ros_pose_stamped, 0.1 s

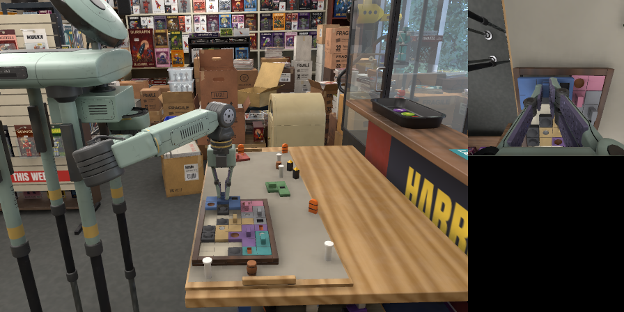R 529 -129 71, 0 0 -100, 100 -1 0, 11. Base. Camera 565 -1132 550, 0 94 -34, 100 -1 -2
pose: {position: {x: 0.5294, y: -0.1285, z: 0.0711}, orientation: {x: -0.710, y: -0.704, z: -0.001, w: 0.001}}
gripper: {position: 0.0111}
base: {forward: 0.0000, left: 0.0000, turn_left: 0.000}

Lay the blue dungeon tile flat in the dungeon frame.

pose: {position: {x: 0.5294, y: -0.1285, z: 0.0691}, orientation: {x: -0.710, y: -0.704, z: -0.001, w: 0.001}}
gripper: {position: 0.0003}
base: {forward: -0.0002, left: -0.0003, turn_left: 0.000}
